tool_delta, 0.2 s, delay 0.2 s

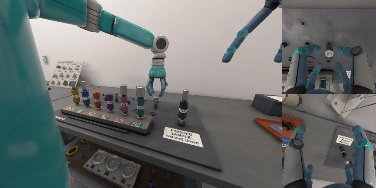R 231 -14 160, 0 100 0, -64 0 77, 126, tips 0 -73 123, 72 0 123, 0 72 123, -72 0 123. L 77 136 451, 0 100 -2, 91 1 42, 51, tips 0 32 123, 32 0 123, 0 -32 123, -32 0 123. Base. Head 50 18. Camera 1080, 0 30 95, 100 0 0

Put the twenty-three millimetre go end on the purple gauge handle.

R500500500 L500500511499500500490t500492500i492500500m500509500r507500500 B500500500
